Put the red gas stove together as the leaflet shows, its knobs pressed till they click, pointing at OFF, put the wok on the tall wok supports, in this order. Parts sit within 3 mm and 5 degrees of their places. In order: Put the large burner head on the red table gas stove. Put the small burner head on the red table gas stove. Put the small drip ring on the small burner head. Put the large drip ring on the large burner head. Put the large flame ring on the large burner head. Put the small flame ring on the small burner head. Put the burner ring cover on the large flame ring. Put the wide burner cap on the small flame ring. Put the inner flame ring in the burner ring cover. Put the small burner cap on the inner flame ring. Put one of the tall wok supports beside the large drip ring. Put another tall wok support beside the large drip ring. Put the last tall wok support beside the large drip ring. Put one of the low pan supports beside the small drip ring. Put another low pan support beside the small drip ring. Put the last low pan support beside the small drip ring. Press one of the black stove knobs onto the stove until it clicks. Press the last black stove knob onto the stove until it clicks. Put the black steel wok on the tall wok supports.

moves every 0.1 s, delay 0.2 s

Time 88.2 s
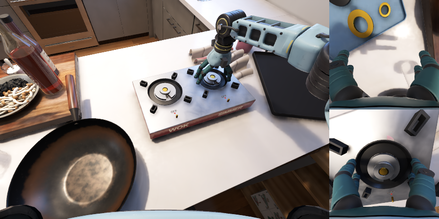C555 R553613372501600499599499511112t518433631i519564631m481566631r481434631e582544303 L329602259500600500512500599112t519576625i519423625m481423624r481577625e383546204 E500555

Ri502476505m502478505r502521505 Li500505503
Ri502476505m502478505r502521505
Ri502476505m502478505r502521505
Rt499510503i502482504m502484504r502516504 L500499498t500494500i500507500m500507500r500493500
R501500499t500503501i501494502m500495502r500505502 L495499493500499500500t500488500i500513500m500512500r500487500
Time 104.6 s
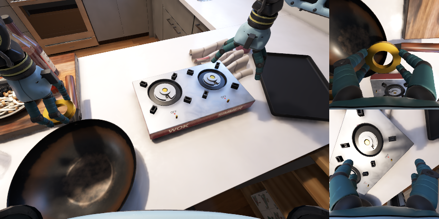C555 R561581352498600503584503447112t519428627i519572628m481573628r481428628e603528286 L431586313500600499471501596062t519537631i519459631m481459631r481535631e378554263 E500555

L563498535e543482555
Re498499502 L562499535e547483550
L562499536e552487546
L562499536
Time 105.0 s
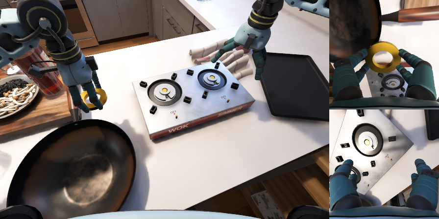C555 R561582352498600503584503447112t519428627i519572628m481573628r481428628e603528286 L451586324500600499471501596062t519537631i519459631m481459631r481535631e390553283 E500555

L562499536
L562500536
L562503536
L560508535501500499500
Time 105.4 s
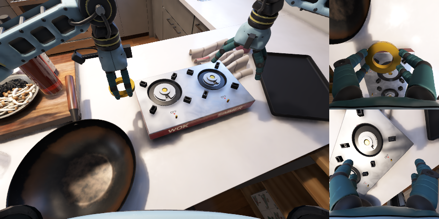C555 R561581352498600503584503447112t519428627i519572628m481573628r481428628e603527285 L470585336500600499471501596062t519537631i519459631m481459631r481535631e407549297 E500555

L556518532
L550528529
L538538522
L527544516
